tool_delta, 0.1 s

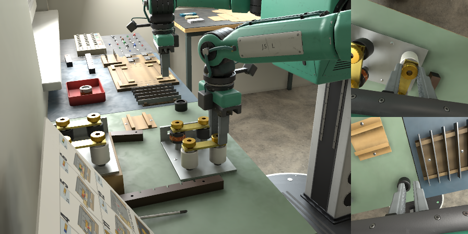R -45 382 1162, 1 100 -1, -18 1 98, 15. L 86 422 806, 0 100 0, 41 0 -91, 28. Base. Camera 504, -1 42 91, 100 3 0

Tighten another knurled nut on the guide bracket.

R500500500 L500500501500500537472 B500500500
